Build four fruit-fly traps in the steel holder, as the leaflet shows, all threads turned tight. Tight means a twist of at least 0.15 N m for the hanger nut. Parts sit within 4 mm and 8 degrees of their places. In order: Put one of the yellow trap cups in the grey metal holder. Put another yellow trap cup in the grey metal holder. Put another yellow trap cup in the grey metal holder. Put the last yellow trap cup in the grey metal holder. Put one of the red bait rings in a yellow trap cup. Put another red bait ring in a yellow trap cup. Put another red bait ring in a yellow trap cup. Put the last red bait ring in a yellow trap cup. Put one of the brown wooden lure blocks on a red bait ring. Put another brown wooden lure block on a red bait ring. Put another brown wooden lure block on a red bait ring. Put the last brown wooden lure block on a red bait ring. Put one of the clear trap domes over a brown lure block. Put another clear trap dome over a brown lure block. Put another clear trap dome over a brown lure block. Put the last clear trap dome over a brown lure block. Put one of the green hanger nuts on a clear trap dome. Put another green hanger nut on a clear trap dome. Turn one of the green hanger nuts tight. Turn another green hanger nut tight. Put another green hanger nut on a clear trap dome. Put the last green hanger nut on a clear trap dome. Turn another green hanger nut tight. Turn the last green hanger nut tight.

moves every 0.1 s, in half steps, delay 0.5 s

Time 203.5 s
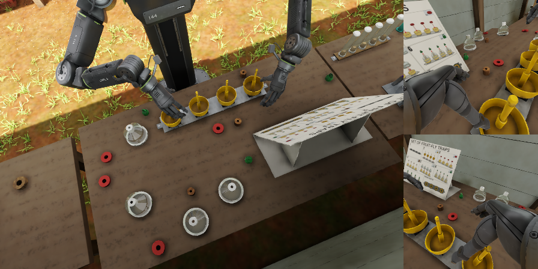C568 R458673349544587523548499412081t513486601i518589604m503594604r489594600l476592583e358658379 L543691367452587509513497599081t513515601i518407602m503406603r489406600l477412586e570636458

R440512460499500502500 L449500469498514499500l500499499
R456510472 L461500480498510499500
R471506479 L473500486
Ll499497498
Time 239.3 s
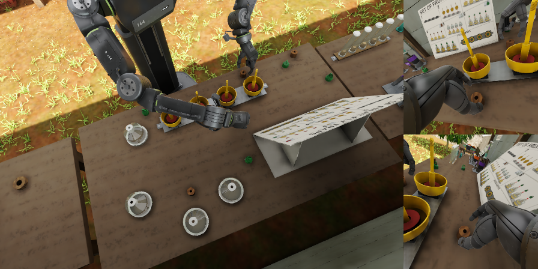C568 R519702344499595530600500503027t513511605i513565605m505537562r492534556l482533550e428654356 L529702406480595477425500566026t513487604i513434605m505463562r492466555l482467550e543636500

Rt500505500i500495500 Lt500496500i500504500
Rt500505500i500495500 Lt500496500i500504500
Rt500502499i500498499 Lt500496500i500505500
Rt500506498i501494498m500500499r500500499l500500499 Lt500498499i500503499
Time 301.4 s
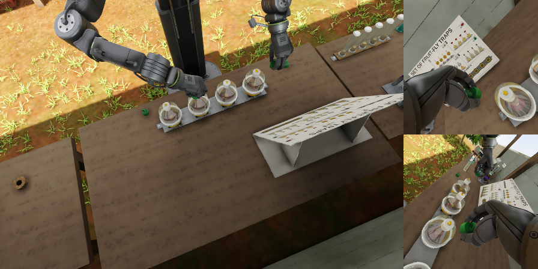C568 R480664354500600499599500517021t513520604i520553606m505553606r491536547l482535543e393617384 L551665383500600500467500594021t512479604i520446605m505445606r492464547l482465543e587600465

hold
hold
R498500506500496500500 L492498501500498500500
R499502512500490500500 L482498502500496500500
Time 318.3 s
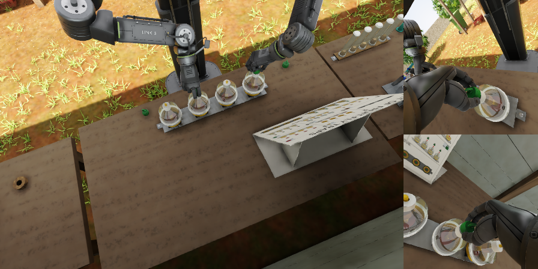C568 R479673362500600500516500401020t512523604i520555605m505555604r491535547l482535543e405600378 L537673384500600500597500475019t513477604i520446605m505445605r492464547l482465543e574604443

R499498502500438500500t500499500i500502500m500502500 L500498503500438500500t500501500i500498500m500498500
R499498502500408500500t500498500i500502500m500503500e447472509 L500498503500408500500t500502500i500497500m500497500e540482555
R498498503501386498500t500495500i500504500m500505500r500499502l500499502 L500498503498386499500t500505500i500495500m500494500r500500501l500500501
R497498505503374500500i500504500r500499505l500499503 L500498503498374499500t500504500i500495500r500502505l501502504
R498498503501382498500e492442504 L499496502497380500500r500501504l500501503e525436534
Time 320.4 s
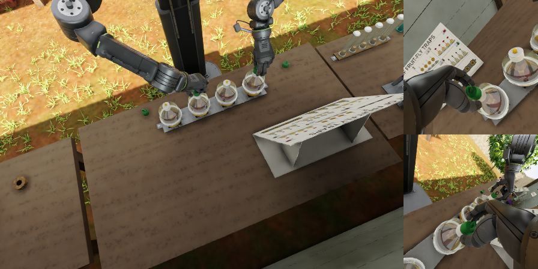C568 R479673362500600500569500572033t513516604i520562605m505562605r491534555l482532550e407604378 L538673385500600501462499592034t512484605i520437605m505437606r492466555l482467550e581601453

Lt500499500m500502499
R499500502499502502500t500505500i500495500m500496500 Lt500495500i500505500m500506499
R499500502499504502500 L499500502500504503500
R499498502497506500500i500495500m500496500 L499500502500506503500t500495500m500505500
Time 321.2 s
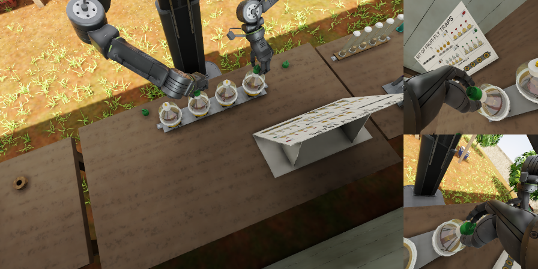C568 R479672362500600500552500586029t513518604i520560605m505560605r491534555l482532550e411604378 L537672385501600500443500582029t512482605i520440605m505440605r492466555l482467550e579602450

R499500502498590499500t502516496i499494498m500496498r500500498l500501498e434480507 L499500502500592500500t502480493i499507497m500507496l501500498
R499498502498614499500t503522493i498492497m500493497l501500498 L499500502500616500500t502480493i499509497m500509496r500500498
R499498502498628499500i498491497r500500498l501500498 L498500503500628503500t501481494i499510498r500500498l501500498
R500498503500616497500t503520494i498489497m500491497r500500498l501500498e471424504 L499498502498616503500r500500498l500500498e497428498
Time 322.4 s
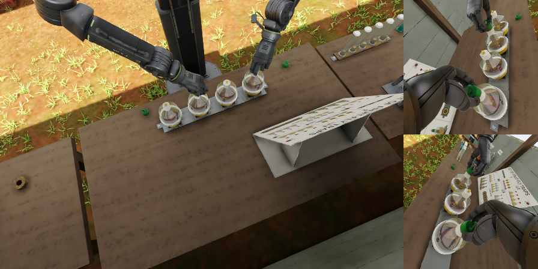C568 R479673361498600499599501485020t512523604i521555605m505555605r492534551l482533546e400583379 L537673385500600501553499585020t513477604i520444605m505445604r492466550l482467545e581584455

R500498490495630497500e551548490 L496498502498628506500
R501498496495620497500e571528486 L496498502499620504500r499499499e446524423
R499498502496594499500e568508487 L497498505500592503500
R498498503497556500500 L497498505502556501500
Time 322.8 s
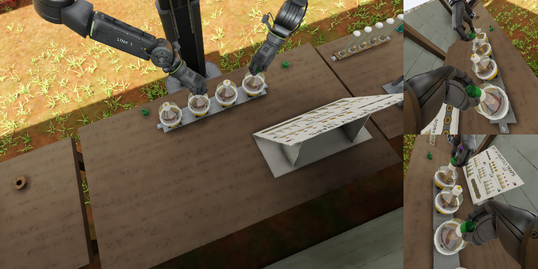C568 R479673363497600501582503443020t512523604i521555605m505555605r492534549l482534544e394594380 L537673384502600501586498551020t513477604i520443605m505445605r492466548l482466543e583598456

R496498502t505520494r500501499l500501500
L498498503t499484495i499508498m500507498r500499500
Lt499487496i499506498m500505498
hold
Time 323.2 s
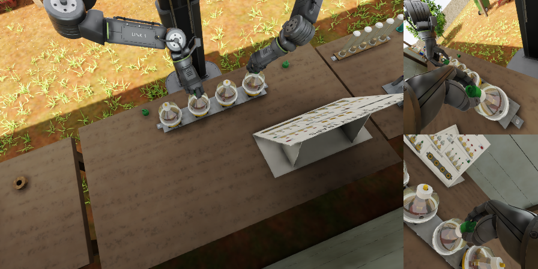C568 R480673362500600500527500404020t512523604i521555605m505555605r492535547l482534543e403600378 L537673384499600500599501486020t513477604i520444605m505445605r491465547l482465543e576604446

Rt502515496i498491498m500494498 Lt500491498i499505499m500504499
R499498502500498500500t501505499i499497499m500498499 L498498503498498499500t500497500i500502500m500502500
R499498502498490499500t500499500i500501500m500501500 L498496503497490498500t500501500i500500501m500499500
R500498503498472499500t500499500i500501500m500501500 L498498503498472499500t500501500i500499500
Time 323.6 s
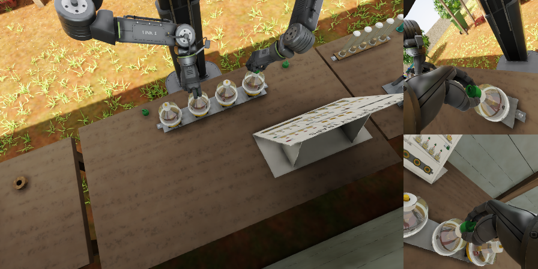C568 R479673362499600500516500401020t513523604i521555606m505555605r492536547l482535543e405599378 L537673385499600501597501475020t513477604i520444605m506445605r491464547l482465543e574604443

R500500503500450500500t500499500i500502500m500502500 L499498502498450499500t500501500i500498500m500498500
R498500503500420500500t500498500i500502500m500502500e453480508 L499498502500420500500t500502500i500497500m500498500e536484552
R498500503500394500500t500495500i500506500m500506500r500499501l500499501 L500498503500394500500t500505500i500495500m500495500r500501501l500500501
R497498505503380500500l500500502e459452510 L500498503500380500500r500500503l501502502e539456559
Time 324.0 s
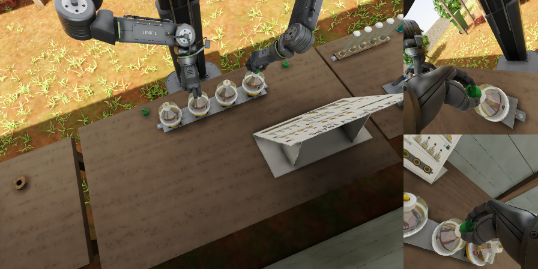C568 R479673362499600500518500402022t513522605i521556606m505556605r492536547l482535543e405599378 L537673385500600500597500477022t513478605i520443606m506444605r491464547l482465543e574604444

R497498505503378500500t499497500r500499505l500499503e481442506 L499498502497376500500i500498500r500501504l500502504e524464536
R499496502501396498500r500499504l501498504 L499496502496396502500l500501503
R501494498499420494500i499500499l501498504e531432497 L496496502495420504500r500502503l500500502e498426499
R500494497498438496500r500499504l500500502e539442496 L496496502497438505500r500501504l500500501e489428485
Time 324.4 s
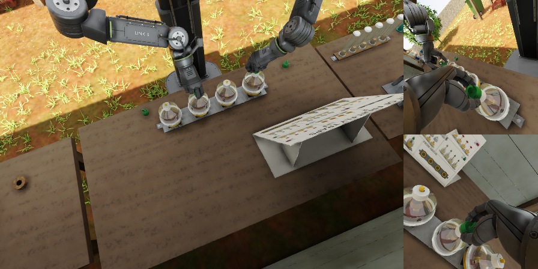C568 R479673362499600500562501422030t513518605i521561606m505560605r492535547l481535543e398596379 L537673384502600501597498525030t512482604i520439606m506440605r491464548l482465543e580601451

R501496496498448496500r500500504l500500501e517486497 L498496503499446502500r500501504l500500501
R500496497498448499500l500500501 L497498505500446503500r500500502l500500501
R502498501500430500500e466598503 L494498505502430501500r500500501l501500501e504512505
R497498505502404501500l500500501 L498498503500406500500l501500501
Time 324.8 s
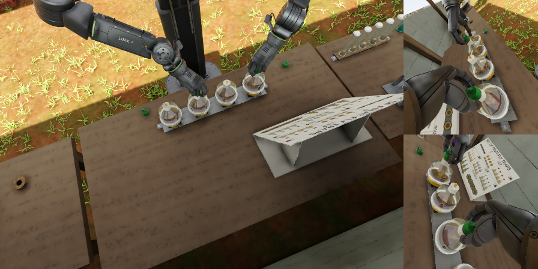C568 R479673363499600501595501469034t513516605i520563605m505563605r492534552l482533548e397586380 L537673384502600500567499574034t512484604i520437606m506438605r492466552l482467547e583592457

R495498507503384500500l500500501 L501496498496384499500l500500501
R497496505502372497500 L503494495494372498500l500500502e492582487
R499496504503376495500 L505494496494374498500
R499498504502386497500e591522488 L503496500496384499500e468546448
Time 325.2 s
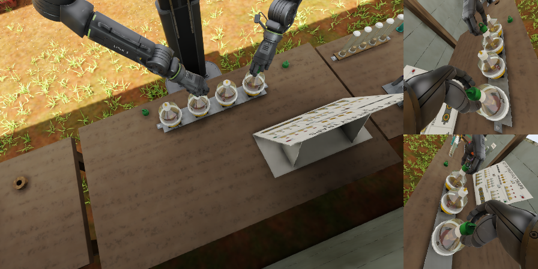C568 R480673361498600499600502497034t512516605i520563605m505563605r492534555l482533549e397589379 L537673385501600502543498590034t512484604i520437606m506438605r492466555l482467548e583588457

R499498504501416498500 L500498503497416500500
R500496503500452500500 L498498503498452499500e478506465
hold
L498498503
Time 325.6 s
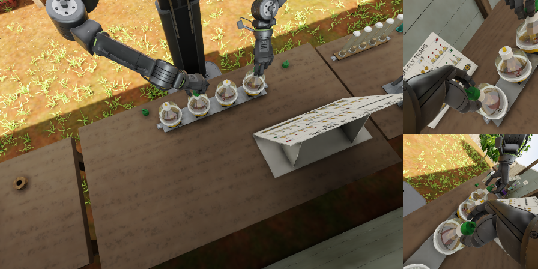C568 R479673362499600500574501567034t512516605i520563605m505563605r492534555l482533550e402603379 L537673385500600501468499595034t512484604i520437606m506438605r492466555l482467550e582599456

hold
R499500502
Rt500504500i500497500m500497500 Lt500496500i499505500m500504500
R499502502500502500500t500505500i500491500m500495500 L502500501500504500500t500495500i499506500m500505500
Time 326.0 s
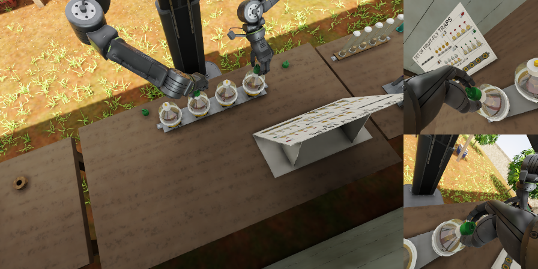C568 R479672362500600500552500586034t512516605i520563605m505563605r492534555l482533550e411604378 L537673385500600500442500582034t512484604i520437606m506438605r492466555l482467550e579601450

R498502503498506499500t500505500 L502500501500506500500t500495500i500506500m500505500
R498500503498508499500t500505500i500496500m500495500 L502498501500508500500t500496500i500506500m500505500
R498498503500512500500t500500499m500495500 L500498503500512500500t500496500m500504500
R499498502500524500500t501505499i500498500m500499500 L500498503500526500500t500494499i500503499m500502499
R499500502500546500500t501512497i499494498m500497498r500500498l501500499e466494503 L499500502500546500500t501486496i499506498m499504498r500500498l500500498
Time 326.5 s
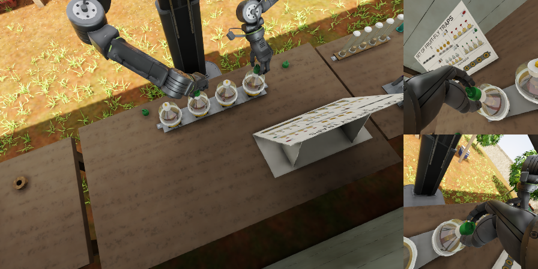C568 R479673362500600500552500586029t513519605i520559605m505560605r492534555l482533550e411604378 L537673385500600500443500582028t512481604i520441606m506441605r492466555l482467550e579601450

R500500503500578500500t502516496i499493498m500496497l501500498 L499500502500578500500t502479493i499510496m499508496l501500498
R500498503500598500500i499492498m500494498r500500497e430474509 L499498502500598500500r500500497e525468544
R499498504500590497500t503515496m500494498l501500498 L500498503499590502500t501480493i498513496m500510496l501500498
R500498503500570497500t503517495i499490498m500493498r500500498l500500498 L499498502499570502500m500509497r500500498
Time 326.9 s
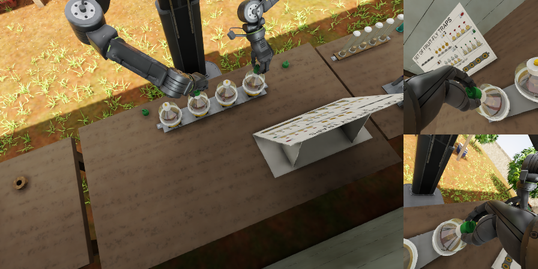C568 R479673362500600500556500583024t512520604i520556605m505556605r492534555l482533550e409604378 L537673385500600500447500585023t513480605i520445606m506444605r492466555l482467550e580601451

R499498502500554497500t504519494i498489497m499492497r500500498 L500498500499554502500r500500498l500500498
R500498500501548498500t503516496i498491498m499494498r500500498l500500498e483470503 L500498500500546500500t500484495i499510497m500507498r500500498l500500498
R499498502500546500500t503513497i498493498m500495499r500500498 L499498502500544500500t500486496m500505498r500500498
R499498502500544500500r500500498l500501498 L499498502500546500500r500500498l500500498e490458483
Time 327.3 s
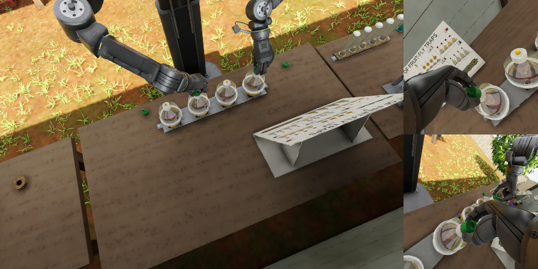C568 R479673362499600499586501551020t511522604i520555605m505555604r492534553l482533548e399601379 L537673385501600501488499599019t513477604i521444605m505445604r492466553l483467548e584597458

R499498502500546500500i499492497m500495498r500500498 L498498503500548500500r500499498
R500500503498548499500e529430496 L499498502500550500500t500486496i498509497l500499498
R499500502498550499500e542422495 L499498502500550500500e475450466
R498498506501550498500t503514496r499501499l500501499 L501498498498548499500
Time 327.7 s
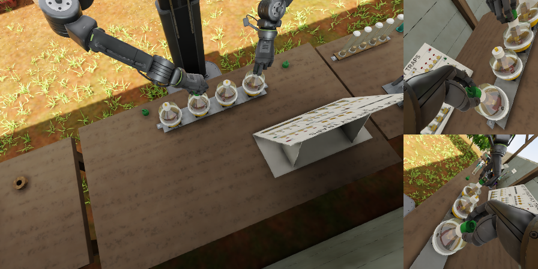C568 R479673362500600500599501517020t512522604i520555606m505555605r492534550l482533545e395596380 L537673385500600500524499597020t513478604i520445605m505445605r492466550l482467545e584593459

R500500507503554500500 L501500498498552499500i499509498m500505499r500499499l500499499
R503500507503576500500e480530501 L499498502500576500500e520604527
R500500500500602500500t504516496i499491498m500495498r500501499 L498498503502602501500t500483495i499510497m500506498
R501498496497622498500t504518495m500494498 L498498506500622503500t500481494m500507497r499499499
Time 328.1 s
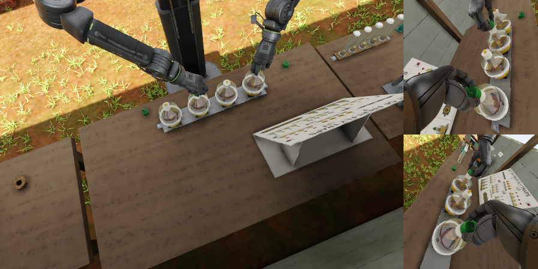C568 R479673362499600499600501493020t512522604i520555605m505555605r492534549l482534544e398585379 L537673385500600501548499588020t513478604i520445605m505445604r492466548l482466544e581583454

R500498493495632497500t504520494i498490497m500493498r500501499e508602499 L499498504501630506500t501479493i498512496m500508497
R499498494497626498500i498489497e538582495 L497498505501624506500e451538427
R497500498497612498500e560550491 L495498504499610504500
R497498500497578500500r500501500 L495498504500578503500
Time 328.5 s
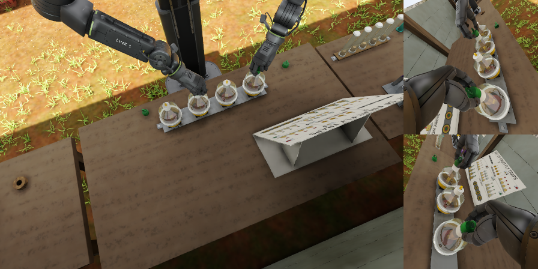C568 R479673363498600501591502458020t512522604i520555605m505555604r491535548l482535543e397588380 L537673384502600501575498566020t513478604i520445605m505445605r492465547l482465543e583595456

hold
R498498503499518502500 L499498504t500482495i498510497m500507498
Rt503514496i499491497m500495498 Lt500486496i499509497m500505498
Rt503513496m500496498 Li499509498
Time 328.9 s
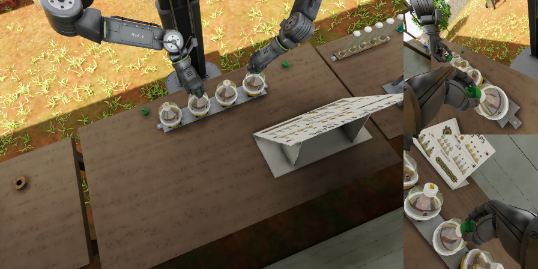C568 R479673362500600501541501409020t512523604i520555605m505555605r492536547l482535543e401600379 L537673384501600500600499500019t513478604i520445605m505446605r491464547l482465542e577603447

hold
R499498502500498500500t501508498i499495499m500498499 L499498502498498499500t500492498i499505499m500503499
R499498502500494500500t500501500i499500500m500499500 L499498502498496499500t500499500i500501500m500501500
R499498502500484500500t500499500i500501500m500501500 L498496503498484499500t500501500i500499500m500499500e507492507
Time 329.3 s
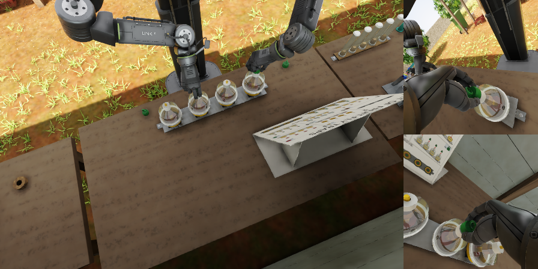C568 R479673362500600500516500401020t512523604i520555605m505555605r492536547l482535543e405601378 L537673385500600500597500475020t512478604i520445605m505445605r491464547l482465542e574604444

R497498500502464501500t500499500i500502500m500502500 L498498503498464499500t500501500i500498500m500498500
R499498502502438501500t500499500i500502500m500502500e462476505 L499498504500438500500t500501500i499498500m500498500
R499498502500408500500t500498500i500503500m500503500 L500498503500408500500t500502500i499497500m500497500
R498498503500388500500t500495500i500505500m500505500r500500501l500500501 L500498503500388500500t500505500i500495500m500495500r500500501l500500502e541468560
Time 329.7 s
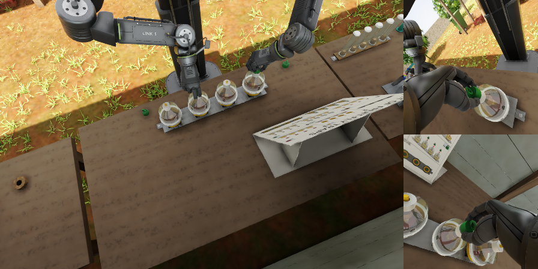C568 R479673362500600500516500401021t512522604i520555605m505555605r492536547l482535543e404601378 L537673385500600500597500475021t512478604i520445606m505445605r491464547l482465542e574604444

R497498505501378498500t500496500r500498505l500500503 L499498502497378500500t501504500m500495500r500502505l500501502
R498498503501382498500r500499503l500499503e490442503 L499498502497382500500t501502500r500501504l501502505e522464535
R499496502501400496500r500498505l501498505 L497496500496400502500l500501503
R500494497501422496500r500499504l500499503e532442496 L496496502497420505500r501502503l501502503e487414484
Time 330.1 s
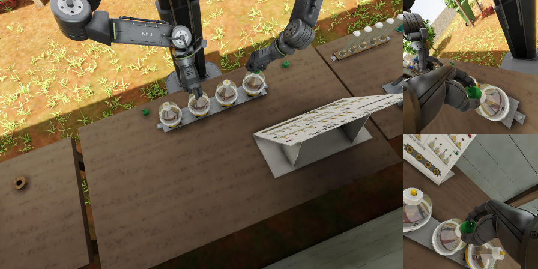C568 R479673362499600501547501412026t512520604i520558606m505558605r492536547l482535543e399598379 L537673385501600500600499507026t512481604i520442606m505442605r491464547l482465542e579602450

R500494493498436496500r500499504e517482497 L497496505498434503500r501502503l501501502
R500496493497438498500l500500501 L498496506500436503500l501501502
R500498500498422499500 L495496507500422503500
R498498506501404498500m500501500 L499498502497404500500r500499501l500500501
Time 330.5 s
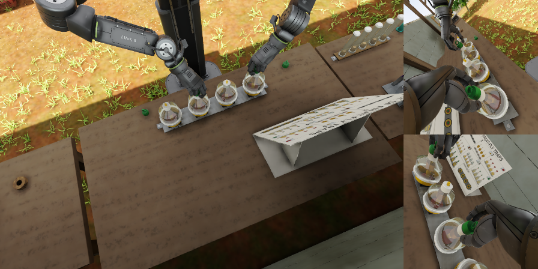C568 R479673363498600501589503454033t512516604i520562606m505562605r492535551l482534546e395589380 L538673385503600501578497562034t513484604i520438606m505438605r491465551l482467546e584594458

R500496507502386497500l500500501e524584497 L504496498496386499500e507576507
R501496506503376495500 L506494495494374498500
R501496506502376497500 L503494495494376498500r499500501l500499501
R499498504502386497500e590528490 L501496498496386499500e465532441
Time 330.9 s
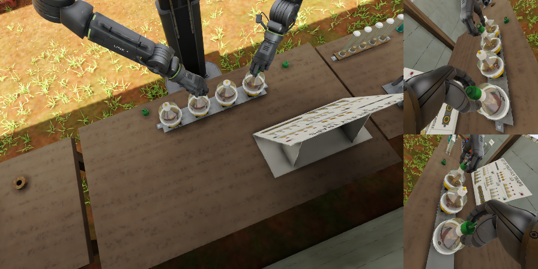C568 R479673361498600499600502498034t512516604i520562606m505562605r492534555l482533549e396591380 L537673385501600502542498591034t513484604i520438606m505438605r492467554l482468549e583588457

R499498504501416498500l501499500 L499498502496416499500
L498498503498452499500e476500461
L499498504
R498498503499494502500
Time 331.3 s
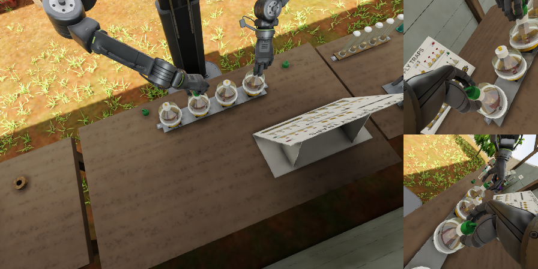C568 R479673362499600500579501561034t512516604i520562606m505563605r492534555l482533550e402603379 L537673385500600501476499597034t513484604i520438606m505438605r492466555l482468549e582599456

R499498502
hold
hold
R499498502498502499500t500504500i500495500m500497500 L500500500500504500500t500496500i500506499m500504500
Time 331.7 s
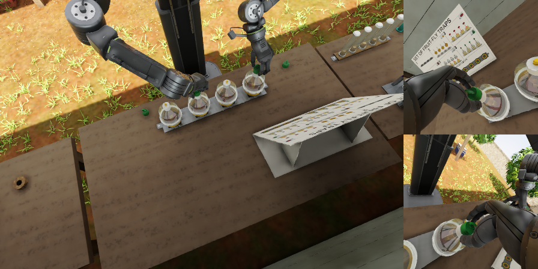C568 R479673362500600501553499585034t512516604i520562606m505563605r492534555l482533550e410605378 L537673385500600499443500582034t513484604i520438606m505438605r491467555l482467550e579600450

R499498502498506499500t500505500i500494500m500491500 L500500500500506500500t500495500i500507499m500505500
R499498502498508499500t500505500i500494500m500496500 L500500500500508500500t500495500m500505500
R499498502500512500500t500504500i500495500m500496500 L499500502500510500500t500496500i500504500m500505500
R499498502500522500500t500504500m500497500 L499500502500522500500t500499500i499500500m501500500
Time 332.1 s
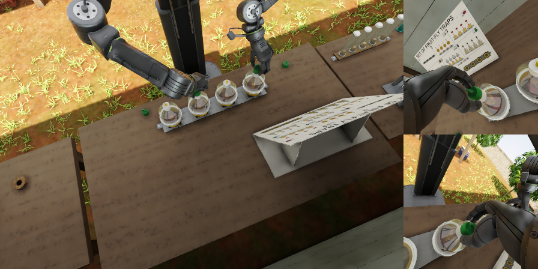C568 R479673362500600500551500586034t512516604i520562606m505563605r492534555l482532550e411605378 L538673385500600500442500582034t513484604i520438606m505438605r491467555l482467550e578600449

R499500502500540500500t501506499i499496499 L499498502500540500500t500492498i499503499m500503499r500499499l500500499
R499500502500572500500t502514496i499493498m500494498r500500498l500500498e448486505 L499500502500572500500t501484495i499507498m500506497r500500497l500500498
R499500502500602500500t503521493i498490496m500492496 L499498502500602500500t502480493i499510497m499508496l501500498
R499500502500618500500r500500497l501500498 L499498502502618501500t501482494m500507497r500500498l501500498e522456538
